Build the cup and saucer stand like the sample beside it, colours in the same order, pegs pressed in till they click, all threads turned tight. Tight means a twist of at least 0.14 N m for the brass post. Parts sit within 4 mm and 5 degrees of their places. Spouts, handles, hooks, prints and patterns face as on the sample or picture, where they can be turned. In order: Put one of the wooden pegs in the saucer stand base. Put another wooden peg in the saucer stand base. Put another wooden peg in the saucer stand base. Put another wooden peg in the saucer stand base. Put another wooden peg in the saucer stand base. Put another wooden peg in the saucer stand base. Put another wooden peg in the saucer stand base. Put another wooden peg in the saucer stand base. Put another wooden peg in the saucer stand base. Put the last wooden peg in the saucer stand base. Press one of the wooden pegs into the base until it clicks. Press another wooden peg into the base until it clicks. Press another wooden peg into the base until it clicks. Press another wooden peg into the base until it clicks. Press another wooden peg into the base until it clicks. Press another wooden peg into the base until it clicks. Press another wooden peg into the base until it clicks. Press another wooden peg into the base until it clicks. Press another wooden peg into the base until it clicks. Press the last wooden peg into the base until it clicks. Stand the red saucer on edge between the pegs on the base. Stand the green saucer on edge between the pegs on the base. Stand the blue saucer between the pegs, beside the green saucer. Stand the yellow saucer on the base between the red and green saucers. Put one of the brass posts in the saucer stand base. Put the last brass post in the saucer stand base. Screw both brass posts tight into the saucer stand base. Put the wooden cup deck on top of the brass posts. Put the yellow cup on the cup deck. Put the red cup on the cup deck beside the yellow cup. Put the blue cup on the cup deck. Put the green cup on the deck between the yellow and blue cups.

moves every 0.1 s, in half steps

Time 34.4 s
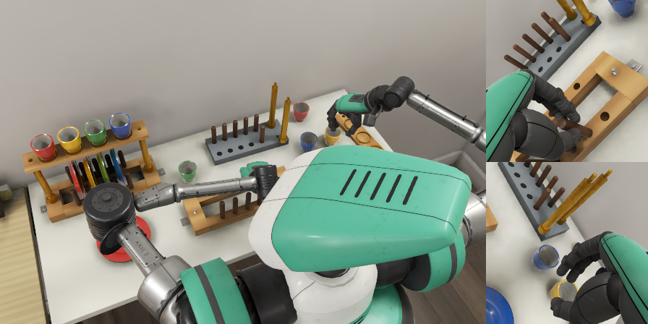C553 R572743460500600500420500560026t515526624i524567625m506567625r490540566l478539559e655700390 L517756417500600500514500401007t515465624i523446625m506440625r490457556l478458551e439701366

L500460500t500502500i500497500m500498500
L501444506500502500500t500506500i500492500m500494500r500501501l500501501
L500444533500510500500t500507500i500489500m500493500r500503503l500500503
L501452564500520500500m500496500r500502506l500501504
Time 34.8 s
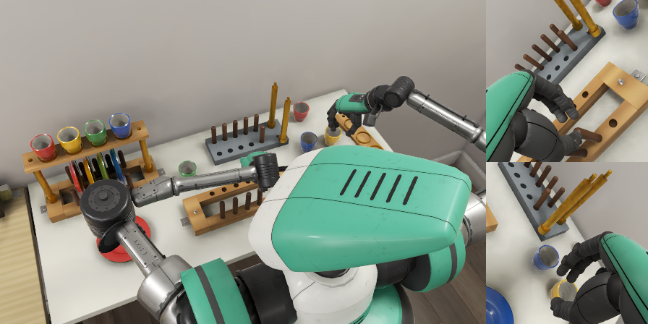C553 R572743459500600500420500560026t515526624i524567625m506567625r490540566l478539559e655700390 L517747418500600500513500401016t515469624i523441625m506436625r490458557l478459552e438697366

L503470588500524500500t500503500r500501504l501503504e511490511
L504486599501526498500i500498500r500500503l501502505e521496519
L503498604501526498500t500501500r500500502e526504522
L503502604501526498500r500500502e532510527
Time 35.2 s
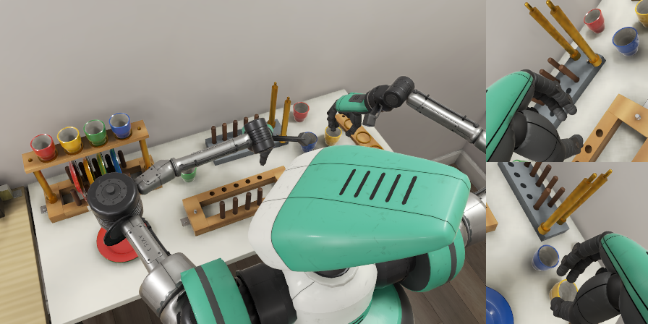C553 R572743460500600500420500560026t515526624i524567625m506567625r490540566l478539559e655700390 L517742439500600499493499400025t515473624i523433625m506433625r490460562l478461558e443696369

L503506604501526498500r500500502l501500502e538512529
L503510604501526498500r500500502
L505512602503526500500r500500502
L504522596503526500500r500500502
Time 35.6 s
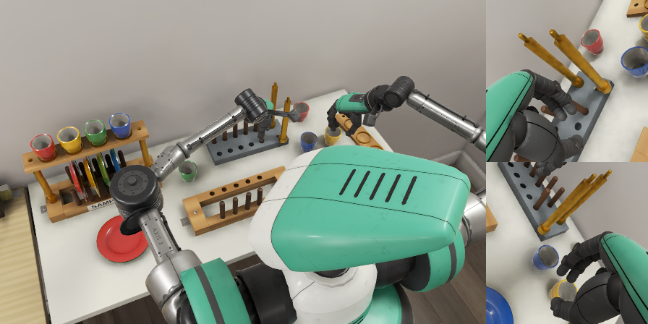C553 R572743460500600500420500560026t515526624i524567625m506567625r490540566l478539559e655700390 L518744461500600499475499403025t515473624i523433625m506433625r490460565l479461560e452699376

L504534576503522500500
L503544552503516500500
L500532526503508500500
hold
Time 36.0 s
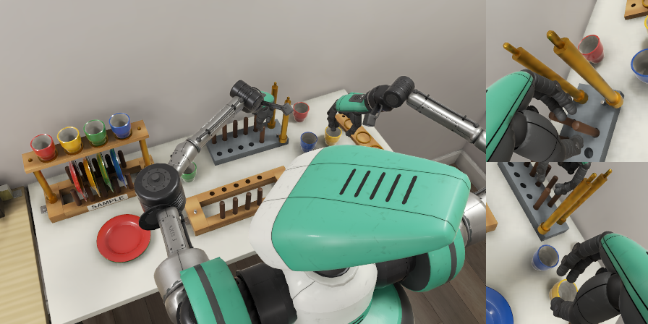C553 R572743460500600500420500560026t515526624i524567625m506567625r490540566l478539559e655700390 L518751473500600499463499407025t515473624i523433625m506433625r490460566l479461560e461704380

hold
hold
L499518502t500498500i500501500m501502500
L499532502t500495500i500503500m501504500
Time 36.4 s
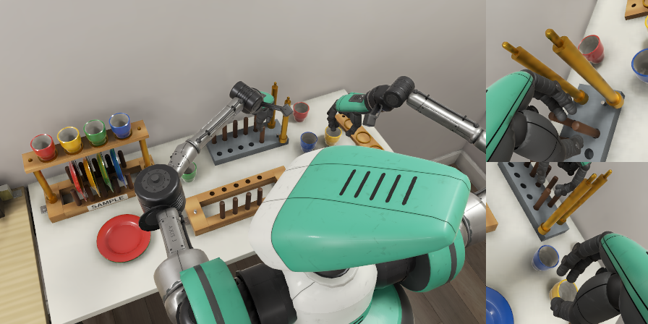C553 R572743459500600500420500560026t515526624i524567625m506567625r490540566l478539559e655700390 L518752473500600500463500407025t515473624i523433625m506433625r490460566l479461560e461705380

L499536502
L500526500t500496500i500503500m500504500e501506498
L500516500t500496500i500503500m500504500
Lt500496500i500503500m500504500
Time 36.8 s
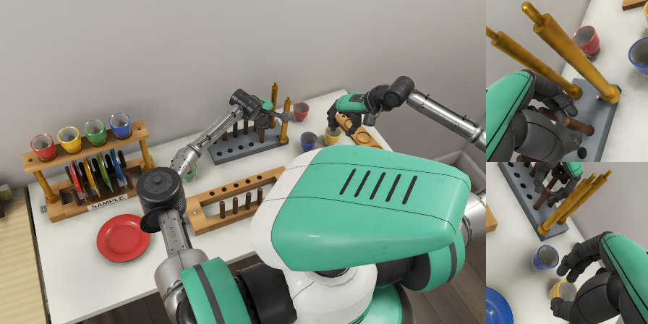C553 R572743460500600500420500560026t515526624i524567625m506567625r490540566l478539559e655700390 L518758473500600500463500407015t515468624i523437625m507439625r490460566l479461560e462707380

Lt500496500i500503500m500504500
Lt500496500i500503500m500504500
Lt500496500i500503500m500505500
L500498497t500501500i500504500m499500500
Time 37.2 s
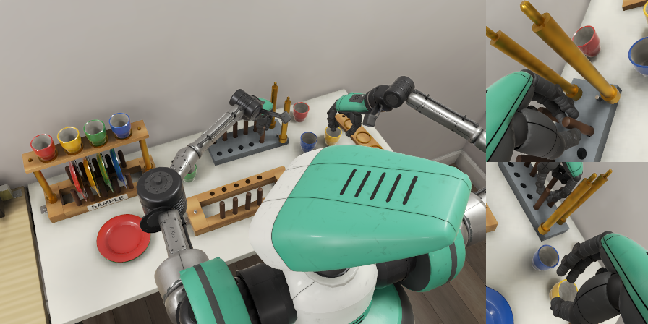C553 R572743460500600500420500560026t515526624i524567625m506567625r490540566l478539559e655700390 L518758473500600500463500407008t515465625i524440625m507443625r490460566l479461560e462707380

L500490497t500496499i500501500m499501499
L500480500t501491497i500501499m499503498r500500498l500500498
L500464500t501489497i499501499r500500497l500500497
L502456494t501493498r500500497
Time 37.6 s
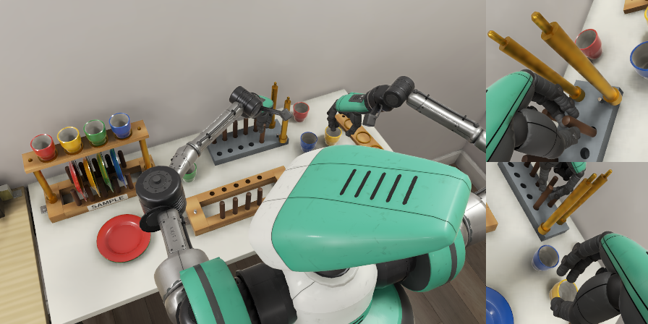C553 R572743460500600500420500560026t515526624i524567625m506567625r490540566l478539559e655700390 L518754473500600500463500407006t515462624i524439625m506444625r490460564l479461558e461705380

L504450465i499505498r500500497l501500497
L507450432r500500497
L508462408i499506498m500503499r500500497l501499498e436474468
L509478396t500493498r500500497l500500498e437480464
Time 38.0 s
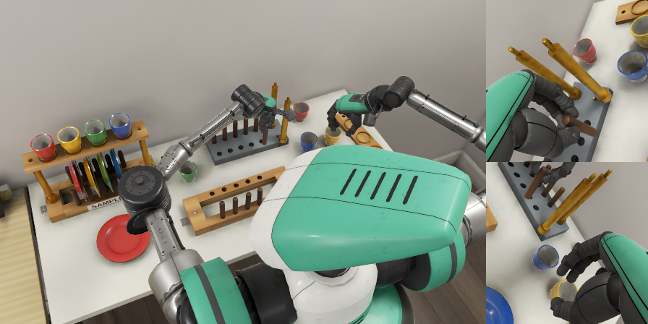C553 R572743460500600500420500560026t515526624i524567625m506567625r490540566l478539559e655700390 L519744461500600501464501407005t515462624i524440625m506444624r490460561l479461555e452701376

L511492390t500492498m500503499l500500498e442488463
L513496389t501491497r500499497l500500498e450492464
L513502389i499506499l500499498e457494464
L510506392m500504499
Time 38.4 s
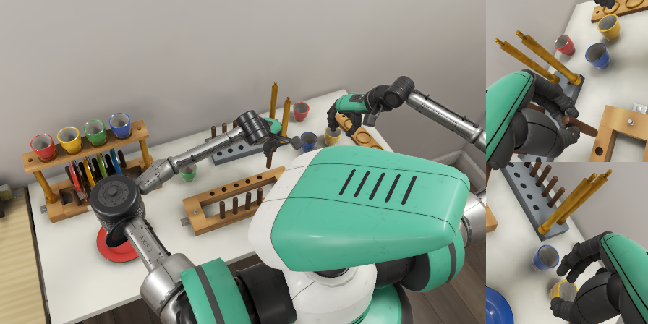C553 R572743460500600500420500560026t515526624i524567625m506567625r490540566l478539559e655700390 L522743439500600501464501407005t515462624i524439625m506444625r490460558l479460553e441699368

L510512405
L508520421r500499499l500499499
L506528449
L504532472
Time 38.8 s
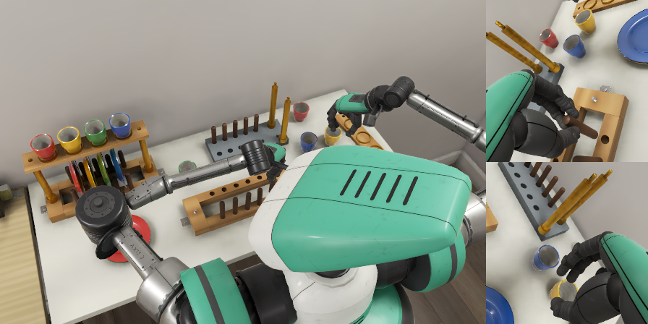C553 R572743459500600500420500560026t515526624i524567625m506567625r490540566l478539559e655700390 L523746423500600501463501407005t515462624i524440626m506445625r490459557l478459552e436701363

L503522487r499498499
hold
hold
L500500500
hold
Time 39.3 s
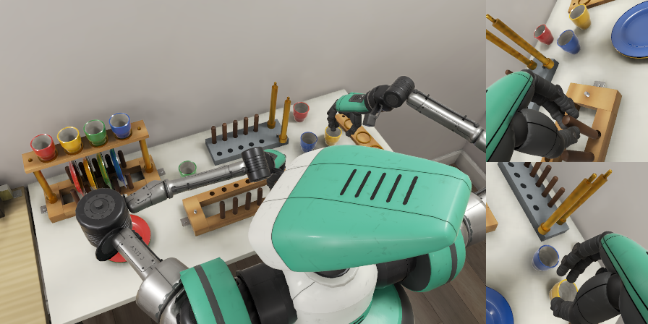C553 R572743460500600500420500560026t515526624i524567625m506567625r490540566l478539559e655700390 L524750421500600500463500407005t515462624i524440626m506445625r490457556l478459551e436702363

L502506501
L503510502
L502514501
L500514500i499507497
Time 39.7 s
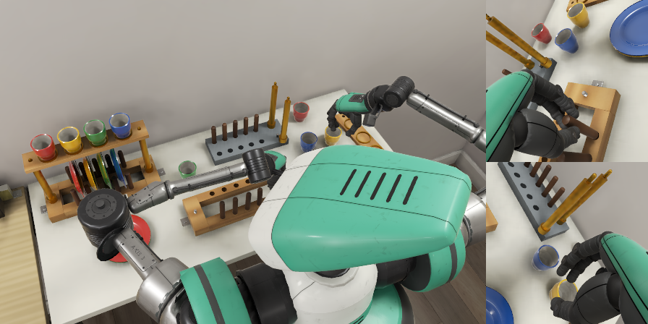C553 R572743460500600500420500560026t515526624i524567625m506567625r490540566l478539559e655700390 L524752421500600500463500407005t515462624i524440626m506445625r490457556l478459551e436703363

L495514496
L494512495
L496516495e495500496
L498518496
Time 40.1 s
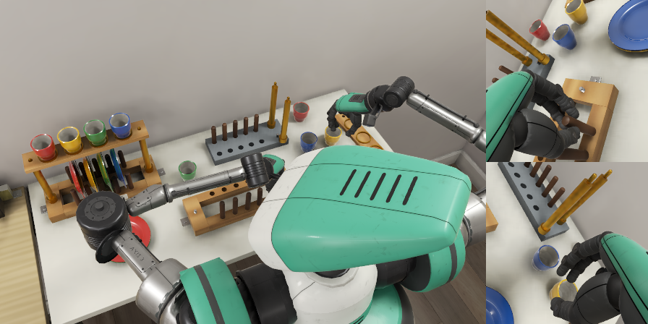C553 R572743459500600500420500560026t515526624i524567625m506567625r490540566l478539559e655700390 L523755420500600500463501407004t515462624i524441625m506445625r490457556l478459551e436704363

L498514499
L500508500
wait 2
L498504499t501493498i499505499m500501499
L500500500t500498500i500502500
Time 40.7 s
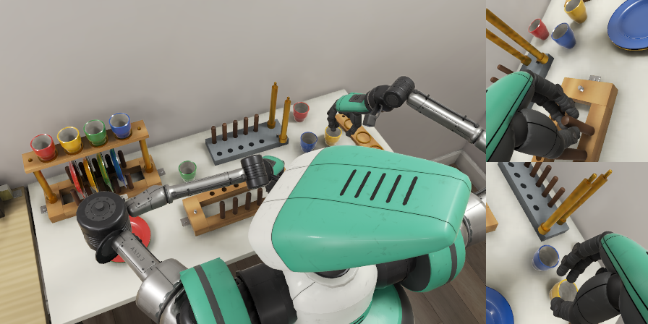C553 R572743459500600500420500560026t515526624i524567625m506567625r490540566l478539559e655700390 L523756421501600501463501407004t515462624i524440625m506445625r490457556l478459551e436704363

L500492500t500501500i500499500m500499500
L500480500t500501500
L500460500t500502499i500498499m500498500
L496444502t500502500i500498500m500497500
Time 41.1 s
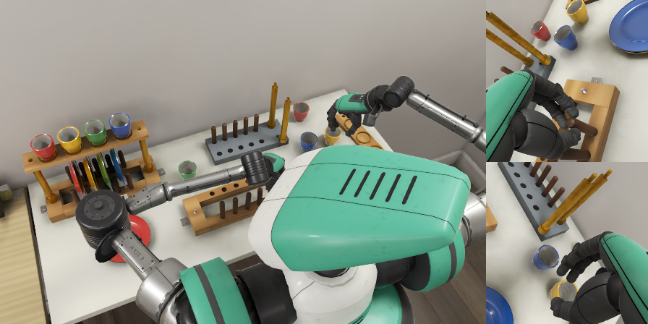C553 R572743460500600500420500560026t515526624i524567625m506567625r490540566l478539559e655700390 L523752421500600500463500407008t515464624i524439625m506444625r490457556l478459551e436702363

L479444524500496500500t500506500i500494500m500492500r500501501l500501501
L461452551500492500500t500508500i500493500m500490500r500501502l501502503
L446470570500490500500t500507500i500496500r500502506l501502505e496484495
L439486576500490500500m501496501r500501504e498490496
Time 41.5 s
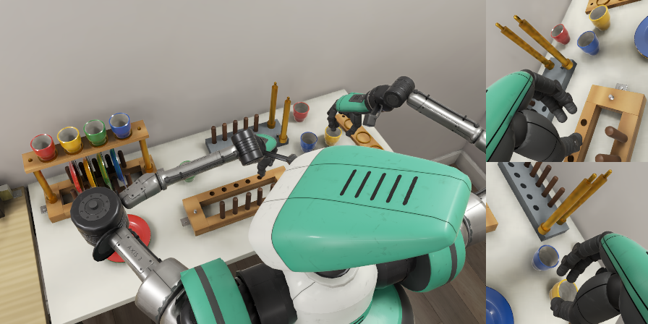C553 R572743459500600500420500560026t515526624i524567625m506567625r490540566l478539559e655700390 L516742429500600500468500405023t515472624i524432625m506434624r490459559l479461554e435698362

L436496580500488500500e500498500
L436502580500488500500r500502503l500500502e504506505
L436504580500490500500r500502503e507506508
L436504580500490500500r500501503l500500502e510504510
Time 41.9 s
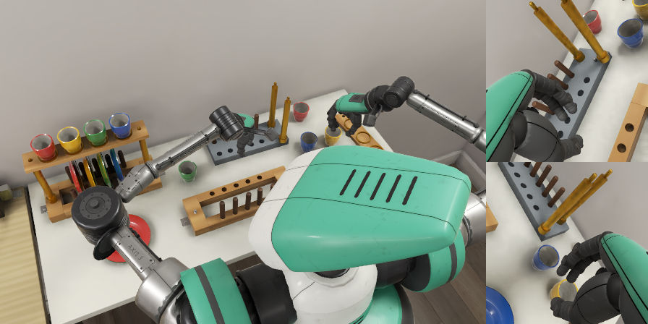C553 R572743459500600500420500560026t515526624i524567625m506567625r490540566l478539559e655700390 L504742444500600500474500403026t515473624i524432625m507433625r490460563l478461557e436699363

L437504578502488501500r500500502
L437508578502488501500l501500502
L437512578503488500500r500499501
L443520574503490500500r500499501
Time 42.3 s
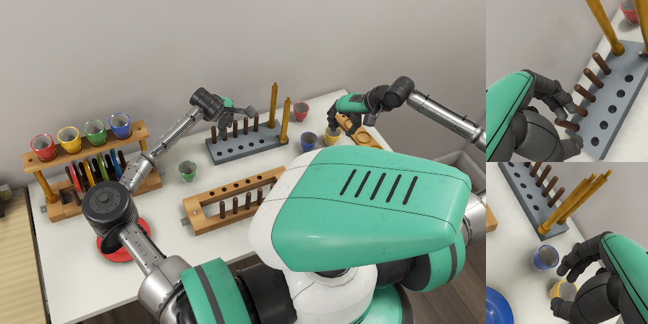C553 R572743460500600500420500560026t515526624i524567625m506567625r490540566l478539559e655700390 L489744462501600499483499401026t515473624i524432625m507433625r490460565l479461559e440700367

L455532559502490501500
L469540540502492501500
L485530519
hold
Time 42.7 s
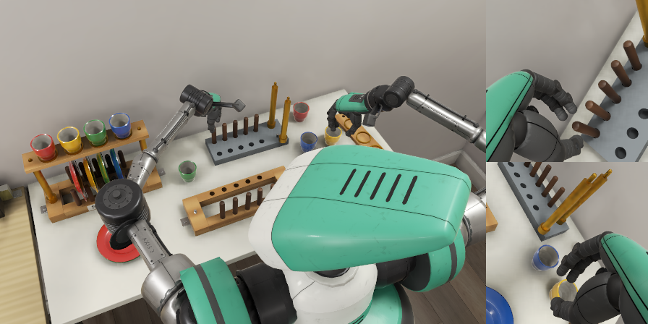C553 R572743460500600500420500560026t515526624i524567625m506567625r490540566l478539559e655700390 L482751472500600499488499401026t515473624i524432625m507433625r490460566l479461560e444704370

hold
hold
L500516500t500498501i500501501m500503500e498500499
L498530499t500496501i500503501m500505500
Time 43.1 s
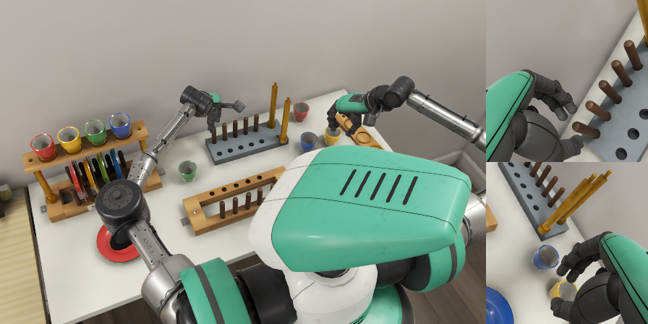C553 R572743460500600500420500560026t515526624i524567625m506567625r490540566l478539559e655700390 L482752472500600500488500401025t515473624i524432625m507434625r490460566l479461560e444704370

L498534499t500495500i500504500m500505500
L500526500t500493500i499507500m500506500
L500516500t500494500i500506500m500506500
Lt500495500i500506500m500506500
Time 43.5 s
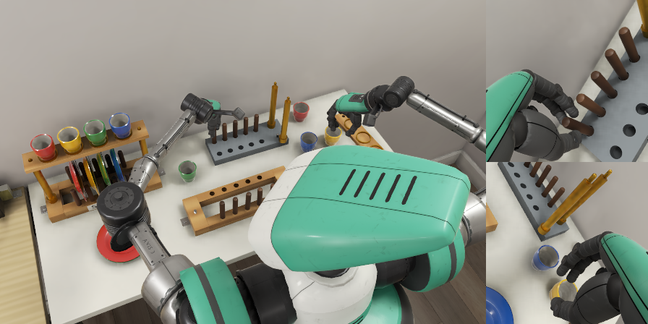C553 R572743460500600500420500560026t515526624i524567625m506567625r490540566l478539559e655700390 L482758472500600500488500401011t515466625i524439626m507441626r490460566l479461560e444706370

Lt500494500i500506500m500506500
Lt500499499m500506499
Lt500494498i499503499m500502499
L500498500t501489496i499504498m499502498r500500498l500500498
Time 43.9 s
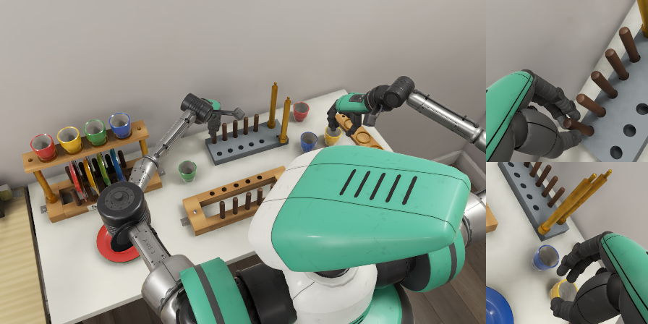C553 R572743460500600500420500560026t515526624i524567625m506567625r490540566l478539559e655700390 L482758472500600500488500401007t515466625i524443626m507445626r490460566l479461560e444706370

L500490500t501485495m499503497r500500497
L501478498t502487496i499505498l501500497
L500464497i498508497m500504498r500500497
L499456494t501490497i498509497r500500497l501499497
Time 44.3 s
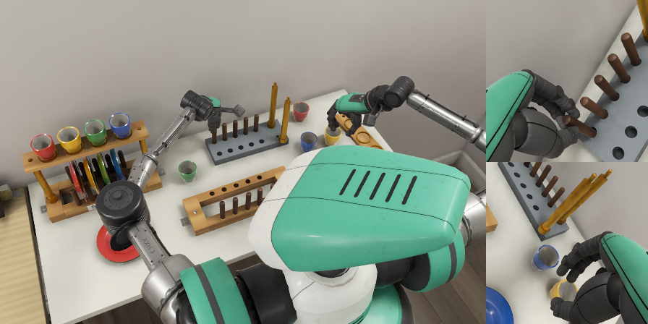C553 R572743460500600500420500560026t515526624i524567625m506567625r490540566l478539559e655700390 L482755472500600500488500401004t515462624i525441626m506446624r490460563l479461557e443705370

L500450470
L501452440m500503499r500500497l500500498e456472461
L500464414l500500498
L500480402r500499497l500500498
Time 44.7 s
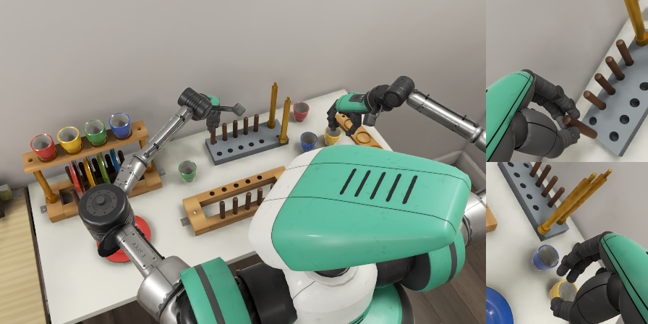C553 R572743460500600500420500560026t515526624i524567625m506567625r490540566l478539559e655700390 L482745464500600501488501401004t515462624i525441626m506446624r490460560l479460554e436700363

L503492398
L503498398i498509497m500502499l500499498
L503504398e457496434
L502508403r500499499
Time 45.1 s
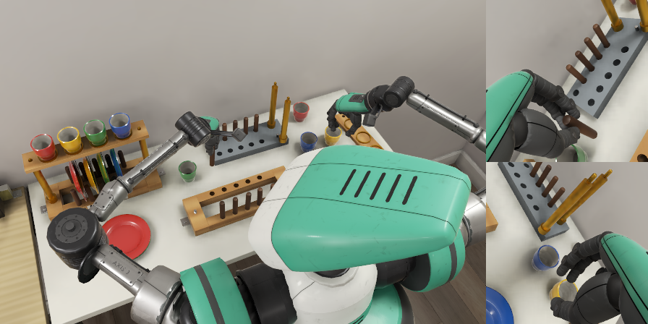C553 R572743460500600500420500560026t515526624i524567625m506567625r490540566l478539559e655700390 L482744440500600501488501401004t515462624i525441626m506446625r490459557l478459552e425700349

L502514416
L501520433
L501528456r499499499l500499500
L500530477
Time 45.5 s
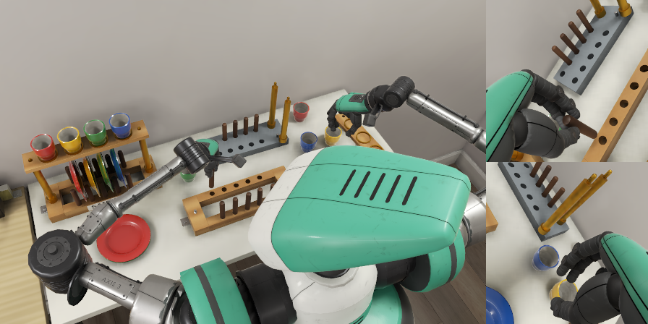C553 R572743459500600500420500560026t515526624i524567625m506567625r490540566l478539559e655700390 L483748426500600501488501401004t515462624i525441626m506446625r490458556l478459551e421701339

L502520491
hold
hold
hold
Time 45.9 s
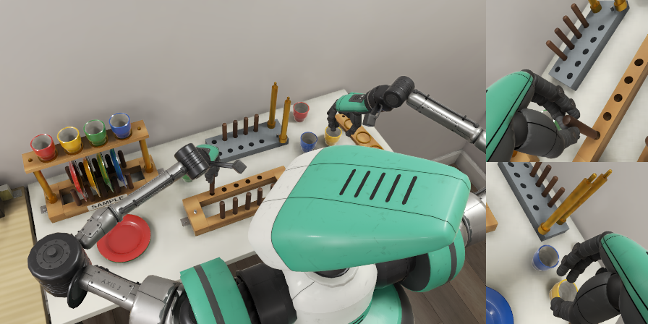C553 R572743460500600500420500560026t515526624i524567625m506567625r490540566l478539559e655700390 L483750425500600500488500401004t515462624i525441626m506446625r490458556l478458551e420702339

L500506500
L500512500
L500514500
L500512500i497510497m500502500r500499500
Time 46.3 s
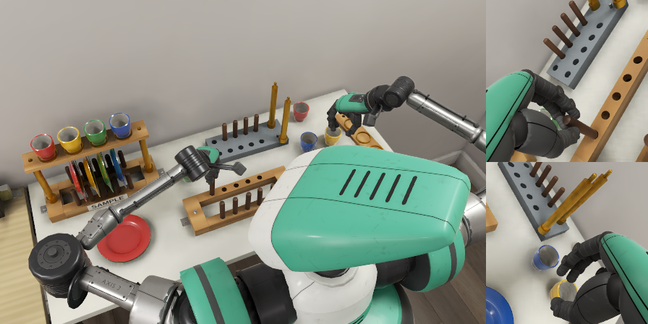C553 R572743460500600500420500560026t515526624i524567625m506567625r490540566l478539559e655700390 L483752425500600500488500401004t515462624i525441626m506446625r490458556l478458551e420703339

L497514498
L494514495
L494516495
L498522496
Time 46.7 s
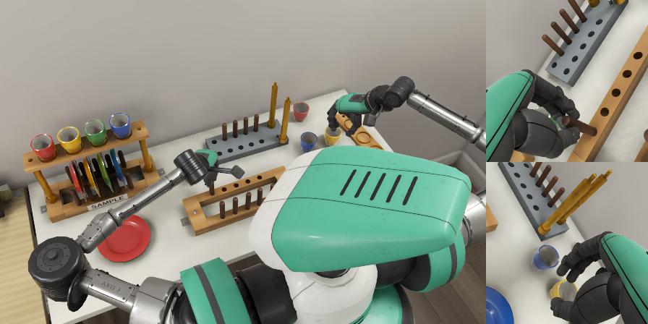C553 R572743459500600500420500560026t515526624i524567625m506567625r490540566l478539559e655700390 L482755424500600501488501401004t515463624i524441626m506446625r490457556l478458551e420704338

L500520497
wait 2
L498506499t501495499i499505499m500501500
L498504499t501500500i500501500m500500501
L498496499t500501500i500499500m500499500
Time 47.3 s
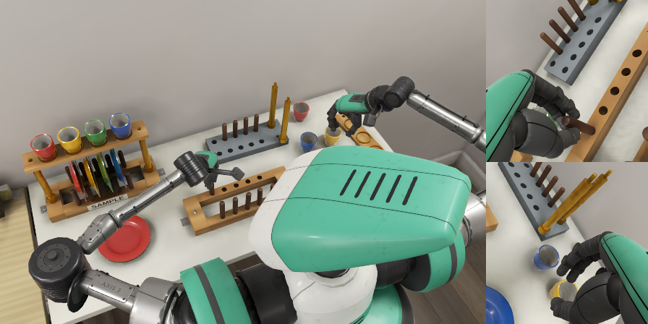C553 R572743459500600500420500560026t515526624i524567625m506567625r490540566l478539559e655700390 L482756424500600501488501401005t515464625i524440627m506447625r490457556l478458551e420705337

L498482499t500501500i500498500m500498500e500486500
L500460500t500502499i499498499m500497499e502476504
L502442507t500502500i499498500m500497500
L508442536t500508499i500494499m500490500r500502503l501502502
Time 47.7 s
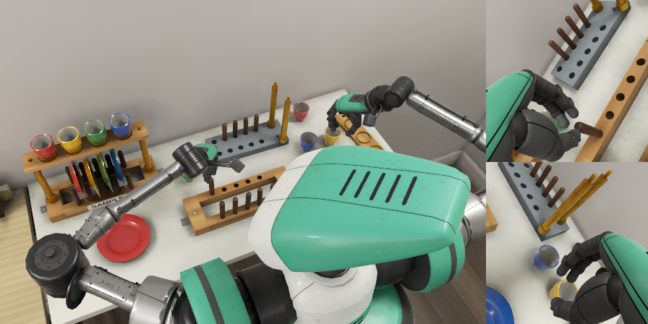C553 R572743459500600500420500560026t515526624i524567625m506567625r490540566l478539559e655700390 L482747425500600501488501401011t514466624i523438626m506443625r490457556l478458551e420701338

L512450573t500508500i500494499m500489500r500503504l500501502
L514472599m500491500r500502507l501502505
L517488612i500498500l500500504
L519500613r500500504l500501503e558496585
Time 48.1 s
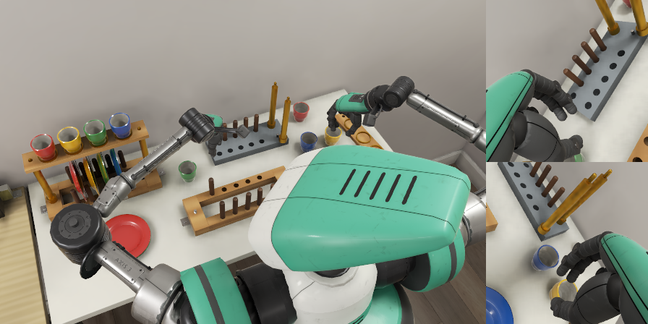C553 R572743460500600500420500560026t515526624i524567625m506567625r490540566l478539559e655700390 L485742446501600499488499401026t514473624i524432625m506433625r490460563l478460556e428699353

L519506613l500500502e563496579
L517512612r500500502
L517520609l501500502
L513534588
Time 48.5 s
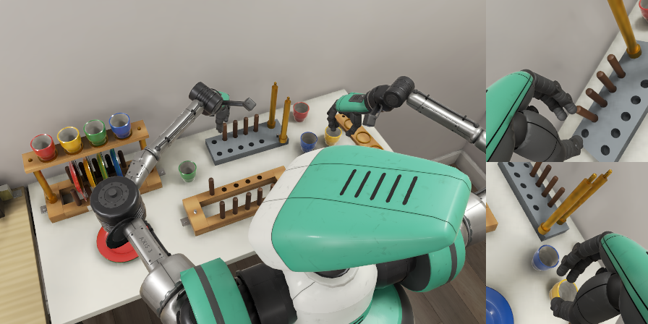C553 R572743459500600500420500560026t515526624i524567625m506567625r490540566l478539559e655700390 L488744466500600499488499401026t514474624i524432625m506433625r490460565l478460558e442700369

L509544560
L504534531
L500514510
hold
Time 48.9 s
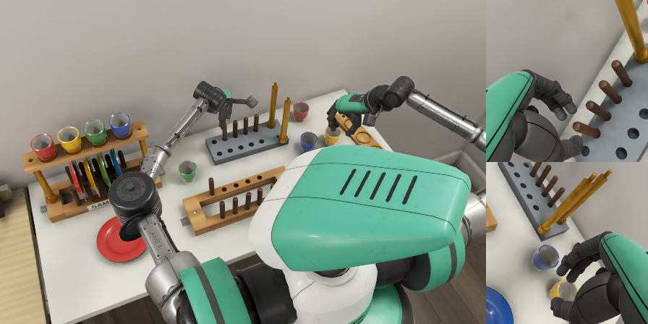C553 R572743460500600500420500560026t515526624i524567625m506567625r490540566l478539559e655700390 L490751475500600500488500401026t514474624i524432625m506433625r490460566l479461559e449703374

hold
L498516499t501498500i500503500m500502500
L499532502t501496500i500505500m500504500
L499536502i500505500m500504500
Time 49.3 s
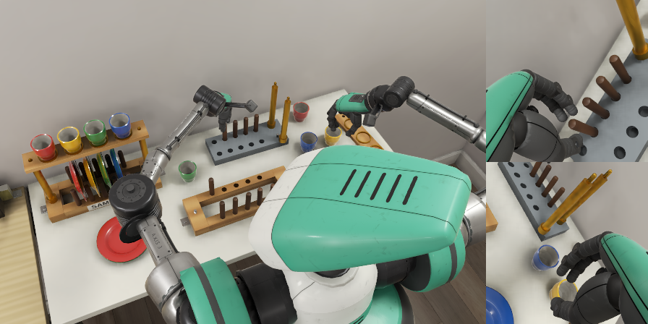C553 R572743460500600500420500560026t515526624i524567625m506567625r490540566l478539559e655700390 L489755475500600500488500401021t515471624i524436626m506435625r490460566l479461559e449705374

L500528500t500496500i500506500m500504500
L500516497t500497500i500506500m500504500
Lt500497500i500506500m500504500
L500500500t500497500i500506499m500504500
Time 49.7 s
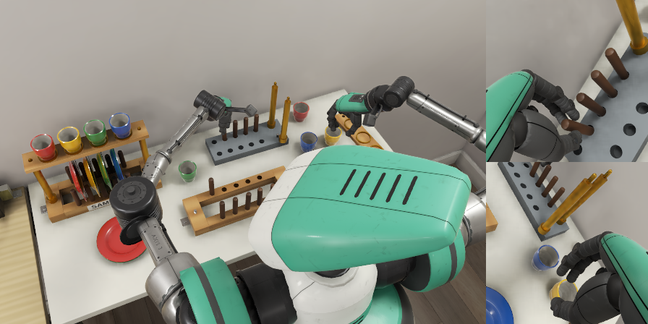C553 R572743460500600500420500560026t515526624i524567625m506567625r490540566l478539559e655700390 L489758475500600500488500401012t515468624i524442626m506440625r490460566l479461559e449707374

Lt500496500i500506499m500504500
Li500505500m500504500
L498498499t499500500i500499500m501500500
L498490499t500496499i499501499m500501499
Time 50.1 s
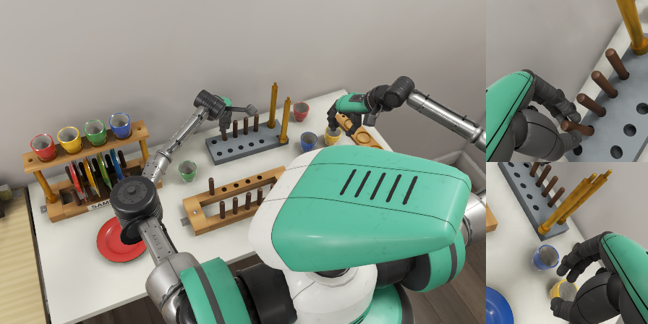C553 R572743460500600500420500560026t515526624i524567625m506567625r490540566l478539559e655700390 L489758475500600500488500401008t515467625i524446625m506442626r490460566l479461559e449707374

L500480500t501491497i499502498m500503498r500500497l500500498
L500464500t501489497i499504499m499505498e499478502
L501454496t501490497i499505499m500506498r500500497l501500497e494472498
L500450470r500500497
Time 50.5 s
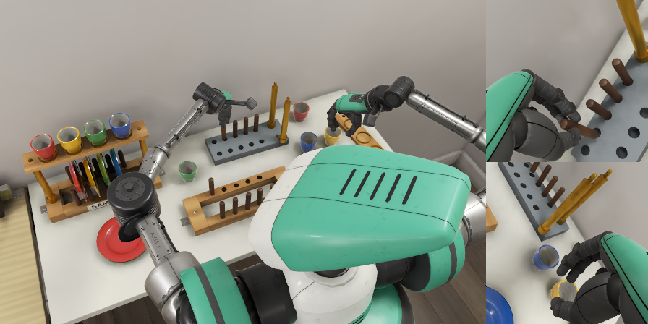C553 R572743460500600500420500560026t515526624i524567625m506567625r490540566l478539559e655700390 L489750474500600500488500401005t515464624i524446625m506442625r490460563l479460556e449703374

L502452438i499505498l501499498
L500464414r500500497l500500498
L499478403
L501492397r500499497l500500498e443490443
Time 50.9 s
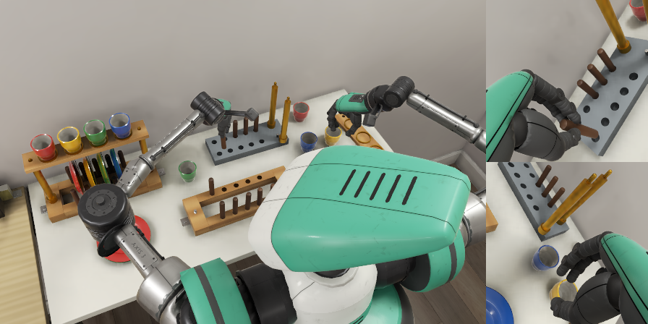C553 R572743459500600500420500560026t515526624i524567625m506567625r490540566l478539559e655700390 L490744456500600501488501401005t515465624i524447625m507442625r490460560l479460554e437700365

L503496398
L503502401
L503508404m499506497r500499498l500499498
L502516416
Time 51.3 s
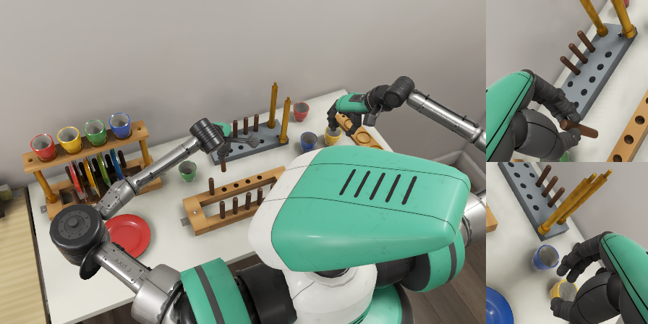C553 R572743460500600500420500560026t515526624i524567625m506567625r490540566l478539559e655700390 L490744436500600501488501401005t515465624i524447625m506442625r490459557l478459552e427699352

L501520433497500500500
L501528456r500499499l500499499
L501530476e494506488
L500520490
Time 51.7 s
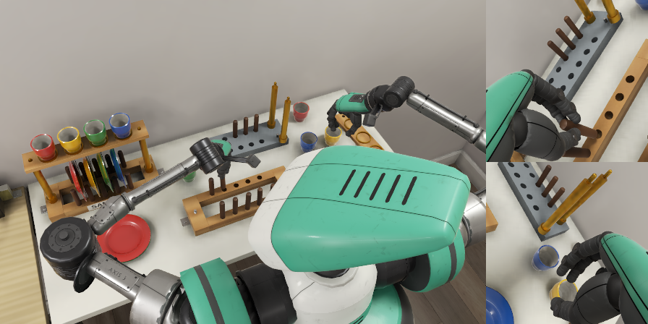C553 R572743459500600500420500560026t515526624i524567625m506567625r490540566l478539559e655700390 L490749428500600500488500401005t515465624i524447625m506442625r490458556l478458551e424701346

hold
hold
L500500500
L502500501
L503502502
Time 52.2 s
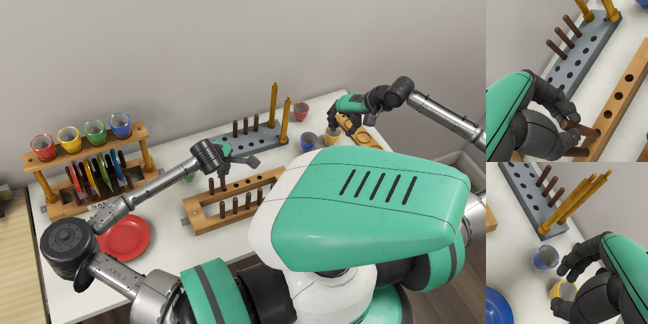C553 R572743460500600500420500560026t515526624i524567625m506567625r490540566l478539559e655700390 L490750428500600500488500401005t515465624i524447625m506442625r490458556l478458551e424701346

L505504504
L504506501
L503506500
L500508500
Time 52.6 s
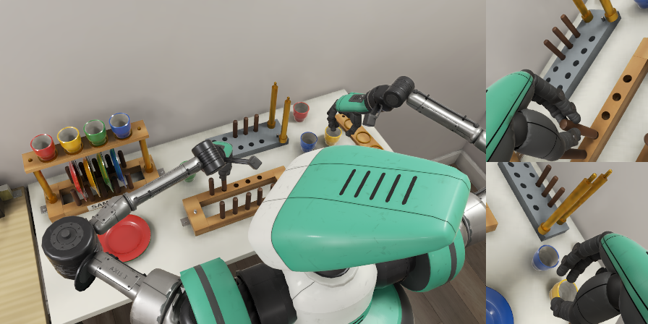C553 R572743460500600500420500560026t515526624i524567625m506567625r490540566l478539559e655700390 L491752429500600500488500401005t515465624i524447625m506442625r490458556l478458551e424702347

L498512499
L501514498
L504514498
L503516500
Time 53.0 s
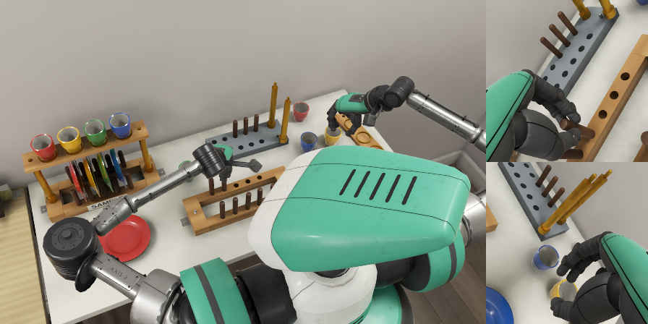C553 R572743460500600500420500560026t515526624i524567625m506567625r490540566l478539559e655700390 L492754429500600500488500401005t515465624i524447625m506443625r490458556l478458551e424703347

L500518500
L498514499
hold
hold
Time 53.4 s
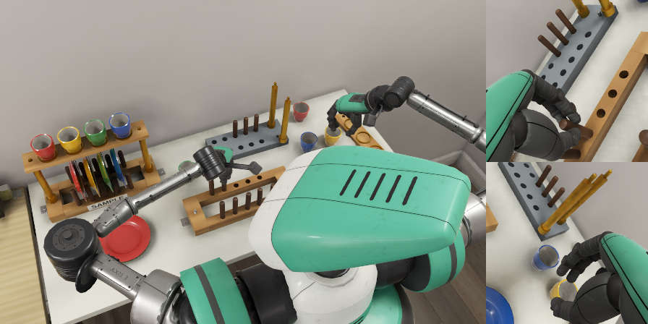C553 R572743459500600500420500560026t515526624i524567625m506567625r490540566l478539559e655700390 L492756428500600500488500401004t515464624i524447625m506443625r490458556l478458551e424704347

L500506500
Lt500493498i499502499m500504498
L500504500t500498500i500501500m500501500
L498500499t500501500i500499500m500499500
L498492499t500501500i500498500m500499500
